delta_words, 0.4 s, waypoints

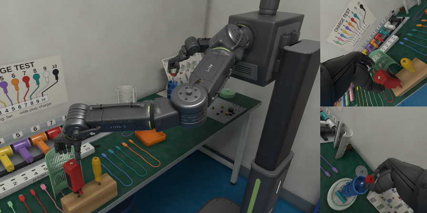R 87 515 1353, -1 100 1, -84 -1 55, 11, tips 13 23 104, 13 55 106, 5 38 52, -9 36 47, -18 35 43. L -270 529 630, -6 100 -7, 67 -1 -75, 61, tips 13 -3 104, 18 -76 105, 4 -76 106, -10 -76 102, -23 -75 92. Base. Camera 1582, 1 48 88, 100 -2 0

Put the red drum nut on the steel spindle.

R down 12 tipaway 0 close 11t501512497i502488496m500500500r500500500l500500500 L right 0t501500500i501500500m500499500r500500500l500498499 B500500500
